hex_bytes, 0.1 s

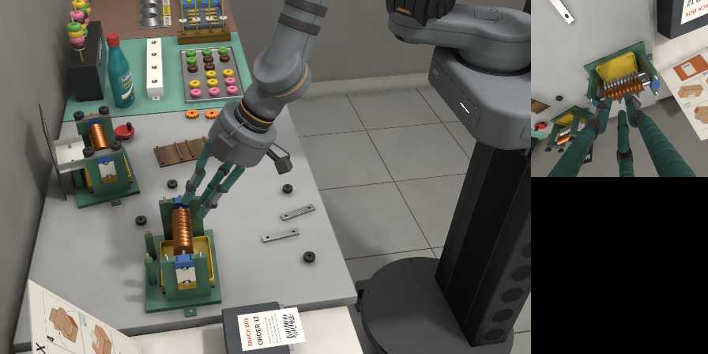R -123 655 720, -50 87 -4, 45 21 -87, 29. Base. Camera 821, 0 64 77, 100 0 0

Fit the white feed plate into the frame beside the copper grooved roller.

8D36E77FF81483F89BC5B800800800
